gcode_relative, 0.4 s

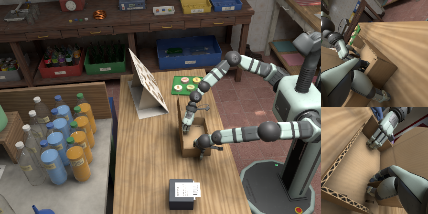R 620 -78 835, 12 -6 -99, 48 88 0, 9, tips 13 30 103, 18 52 104, 4 51 105, -11 51 102. L 584 103 837, 11 6 -99, 3 100 6, 65, tips 12 2 105, 17 -74 105, 3 -78 105, -11 -79 102. Base. Camera 831 1120 2069, -4 -75 -65, -99 9 -5

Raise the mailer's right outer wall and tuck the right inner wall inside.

T1 G91 G1 X-1.2 Y-0.3 Z0.4 A0.0 B0.0 C0.0 S13.2
T1 M100 (thumb) -0.2 -1.4 0.0
T1 M100 (index) 0.0 1.0 -0.2
T2 G91 G1 X0.0 Y0.0 Z0.0 A0.0 B0.0 C0.0 S52.5
T2 M100 (thumb) 0.0 -6.2 0.4
T2 M100 (index) -0.5 7.2 0.0
T2 M100 (middle) 0.2 2.9 0.0
T2 M100 (ring) 0.1 8.2 0.0
